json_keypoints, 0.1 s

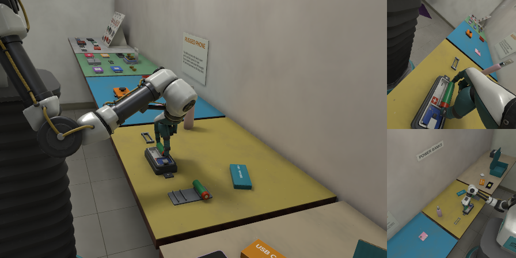R 415 -250 935, 0 0 -100, 16 99 0, 46, tips 14 4 124, 15 86 125, 6 45 63, -10 43 56, -22 42 51. Base. Camera 5 -1065 1381, 50 78 -39, 85 -52 6
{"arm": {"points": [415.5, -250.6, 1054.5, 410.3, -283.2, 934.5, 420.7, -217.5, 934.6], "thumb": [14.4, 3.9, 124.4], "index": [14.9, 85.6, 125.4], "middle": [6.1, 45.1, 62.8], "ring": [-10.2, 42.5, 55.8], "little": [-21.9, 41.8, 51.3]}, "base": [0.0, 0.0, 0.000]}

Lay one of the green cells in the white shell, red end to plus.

{"arm": {"points": [415.1, -250.3, 1050.8, 411.1, -275.4, 930.8, 419.0, -224.9, 930.9], "thumb": [15.2, 15.1, 124.7], "index": [16.2, 74.2, 124.7], "middle": [6.1, 45.2, 62.8], "ring": [-10.7, 42.1, 56.3], "little": [-21.4, 41.3, 51.6]}}
